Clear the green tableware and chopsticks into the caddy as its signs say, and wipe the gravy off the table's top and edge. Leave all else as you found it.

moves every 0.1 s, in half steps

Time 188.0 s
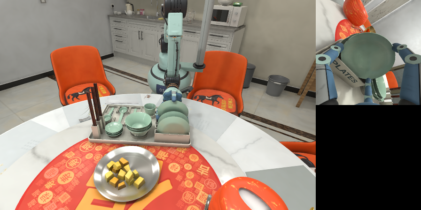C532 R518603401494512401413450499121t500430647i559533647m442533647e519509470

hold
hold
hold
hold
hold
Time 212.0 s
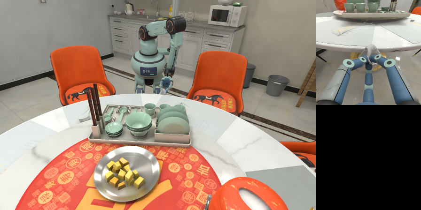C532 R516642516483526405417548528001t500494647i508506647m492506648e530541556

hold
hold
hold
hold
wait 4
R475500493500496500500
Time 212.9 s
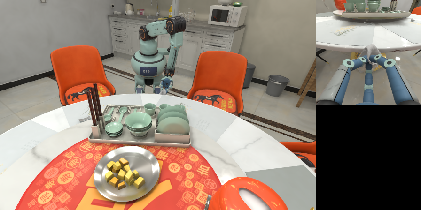C532 R516642516483526405417548528001t500494647i508506647m492506648e530541556

R450500486500492500500
R437500481500492498500
R441500481500492498500
R449500478500492500500
R455500477498492500500
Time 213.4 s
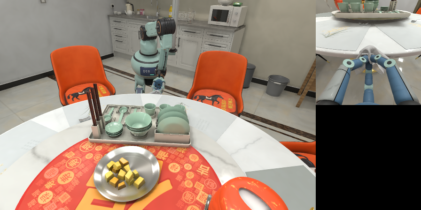C532 R502642511490527404415548522001t500494647i508506647m492506648e512542547

R454500485498492500500
R450500486500492500500
R446500486500494500500
R446500484498494500500t500515492
R446500484498492498500
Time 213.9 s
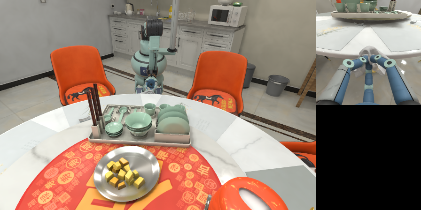C532 R490642512497526404414548515001t500494647i507507647m492506648e493544542

R445502482500492498500
R444502483500494500500
R449500482498494500500
R467500480
R489502479
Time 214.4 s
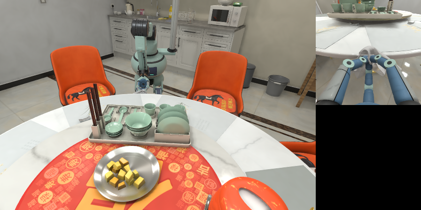C532 R478642512504526403413549510001t500494647i507507647m492506648e474544542

R516502480500504502500
R538502481500508502500
R554502479500508500500
R558502479500508500500
R556502479498508500500
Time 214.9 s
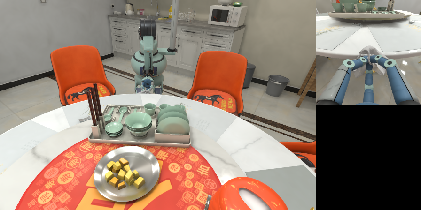C532 R486642512498526404414548515001t500495647i507507647m492507648e488544542

R556502479498508500500
R556502479500508500500
R556502479500508500500
R551500490500506500500
R549500502500506500500
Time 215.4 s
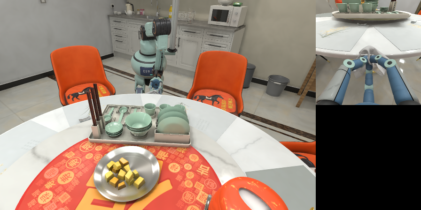C532 R500642511491526404415548521001t500495647i507507647m492507648e509543546

R554502512500508500500
R561500519500510500500t500512493i485489490m516489489
R561500521500510500500t500509496i490491494m511491493
R555500518500508500500t500507496i492492495m509492494
R533500510
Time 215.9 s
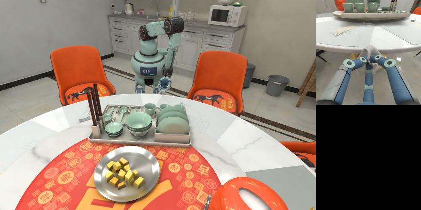C532 R515642516484526405417548527002t500494647i508507647m492507648e528542554

hold
hold
hold
hold
hold
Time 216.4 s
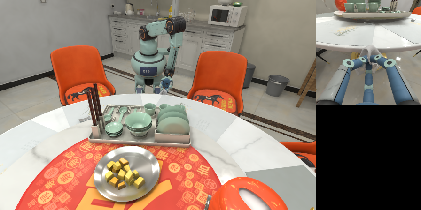C532 R516642516484526405417548528002t500494647i508507647m492506648e530541555

hold
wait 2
R501480506502500500500
R499460512506498499500
R489452505522496497500
R477458491538498495500
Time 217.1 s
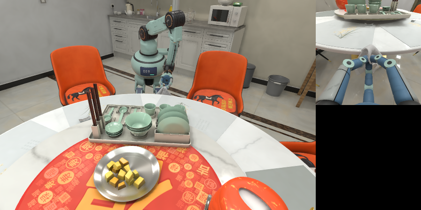C532 R516637518485530406417548529002t500494647i508507647m492506648e526530558

R461464479546500494500t500509496i491492495m510493494
R446470470546498494500t500510495i489491493m512492492
R433476464544498497500t500512494i487491492m514491491
R422482457542496497500t500513493i486490491m515490490
R409486449540494497500t500514493i484489490m517489489
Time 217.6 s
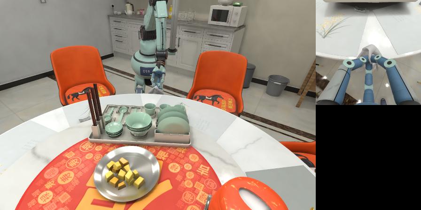C532 R503629510488565425418536544002t500494647i507507647m492506648e498501568

R403490445538492499500t500515491i483488488m518488487
R407494449538486501500
R414496452538482501500
R405496447537480504500
R398498442535478504500
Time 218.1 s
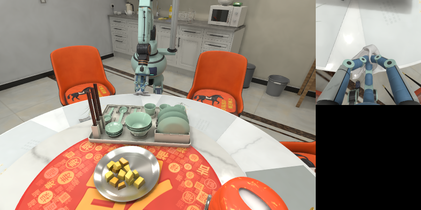C532 R477627496495587451412519543001t500494647i507507647m492506647e480497569

R396500442535476504500
R405502447535472504500
R420502453537466506500
R439506463537466506500
R459514475535470504500
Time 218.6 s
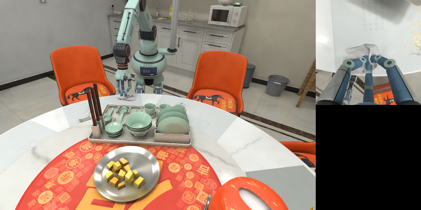C532 R451628482500599485402503518001t500494647i508507647m492506647e468512558

R478522487529476503500t500513493i485489490m516489490
R493532493516484502500t500509495i490492494m511492493
R500536498508494501500t500508496i492493495m509493494
R502524500
hold
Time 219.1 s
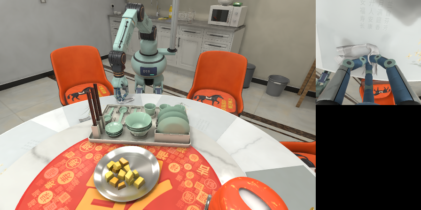C532 R448635481499600501400499506002t500494647i508506647m492506647e466524551

hold
R500500500
R500500500500500498500t500508496m509493495
Rt500497499i501499498m500498498
R500498500t500480500i517508500m483508500
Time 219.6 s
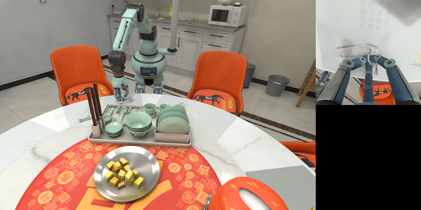C532 R448635481500600500400500506002t500493647i508506647m492506647e466524551

Rt500471500i528515500m472515500
R500498500t500470500i526515501m474515500
R500498500t500481499i518510499
R500498500i508504499
R500498500i503501500
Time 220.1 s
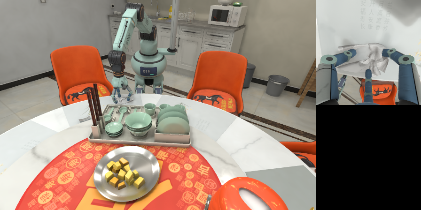C532 R448634481500600500400500506067t500459647i536521647m465520647e466524551

R500494500
R500482500
R500470500
R500462500
R500454500
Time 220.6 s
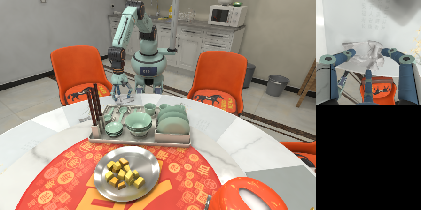C532 R448629481500600500400500506070t500457646i538522647m463521647e466520553

R500436500
R500422500
R500412500
R500414498
R500426498
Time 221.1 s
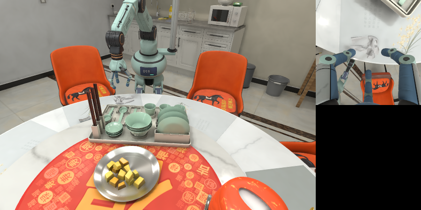C532 R448608481500600500400500506070t500457646i538522647m463521647e467511559

R500444500
R500470500
R500492500
hold
hold
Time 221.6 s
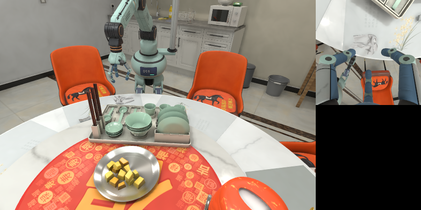C532 R448600481500600500400500506070t500457646i538522647m463521647e468509560

hold
hold
hold
hold
hold
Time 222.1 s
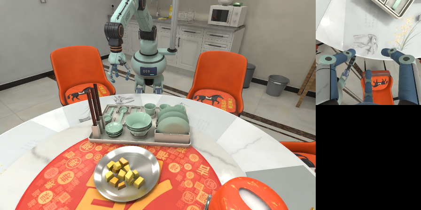C532 R448600481500600500400500506070t500457646i538522647m463521647e468509560

hold
hold
hold
hold
hold
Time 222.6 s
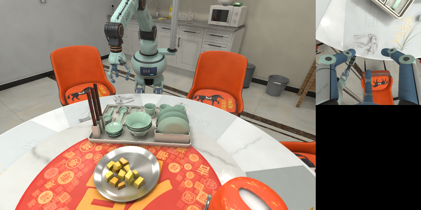C532 R448600481500600500400500506070t500457646i538522647m463521647e468509560

done
